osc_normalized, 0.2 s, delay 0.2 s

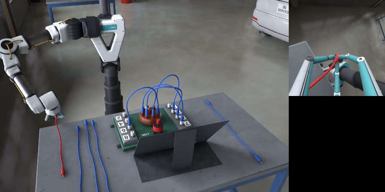R 243 -399 26, -60 -9 -80, -53 79 30, 11, tips 0 -12 198, 9 6 198, -11 7 198. Base. Camera 1531 -144 935, -82 21 -54, 25 97 -1

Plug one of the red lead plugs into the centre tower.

[0.000, 0.000, 0.000, 0.000, 0.000, 0.000, 0.79, 0.000, 0.000, 0.000, 0.000, 0.000, 0.000, 0.000, 0.000, 0.000, 0.000, 0.000, 0.000]
